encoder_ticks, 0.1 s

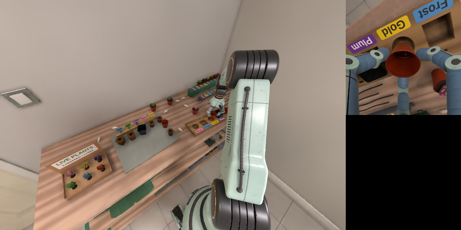R joints 46 35 90 6 50 -81, 368 -397 943, -1 -1 -100, 86 51 -1, 45, tips 0 -31 146, 26 15 146, -27 15 146. Torso joints 283. Base. Head -33 46. Camera 39 166 1534, 58 -38 -72, -55 -84 0
2572,2447,3076,2121,2612,1129,45,0,-31,146,26,15,146,-27,15,146,283,0,0,2048,1669,2574

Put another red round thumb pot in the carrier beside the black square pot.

2568,2469,3078,2116,2592,1135,31,0,-27,146,22,12,145,-22,12,145,283,0,0,2048,1669,2574
